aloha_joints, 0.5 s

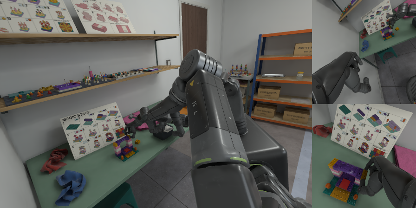R joints 69 51 -38 96 44 -82 72, 643 -335 87, 24 32 -92, 80 -61 0, 18, tips 17 24 107, 17 69 108, 6 45 62, -10 43 56, -22 42 51. L joints 147 46 -66 109 113 -105 54, 338 151 402, 0 0 -100, -94 35 0, 28, tips 16 -17 106, 16 -77 107, 6 -44 74, -10 -40 66, -21 -39 60. Torso joints 154. Base. Camera 301 542 648, 13 -93 -34, -99 -11 -9
[2.571, 0.801, -1.153, 1.908, 1.971, -1.835, 0.950, 0.29, 0.016, -0.017, 0.106, 0.016, -0.077, 0.107, 0.006, -0.044, 0.074, -0.010, -0.040, 0.066, -0.021, -0.039, 0.060, 1.200, 0.892, -0.661, 1.679, 0.768, -1.424, 1.261, 0.19, 0.017, 0.024, 0.107, 0.017, 0.069, 0.108, 0.006, 0.045, 0.062, -0.010, 0.043, 0.056, -0.022, 0.042, 0.051, 0.154, 0.000, 0.000, 0.000]

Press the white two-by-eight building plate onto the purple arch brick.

[2.572, 0.800, -1.152, 1.907, 1.972, -1.836, 0.950, 0.29, 0.016, -0.017, 0.106, 0.016, -0.077, 0.107, 0.006, -0.044, 0.074, -0.010, -0.040, 0.066, -0.021, -0.039, 0.060, 1.206, 1.017, -0.635, 1.733, 0.782, -1.555, 1.382, 0.29, 0.016, 0.017, 0.107, 0.016, 0.077, 0.108, 0.006, 0.043, 0.071, -0.010, 0.041, 0.061, -0.021, 0.041, 0.055, 0.154, 0.000, 0.000, 0.000]
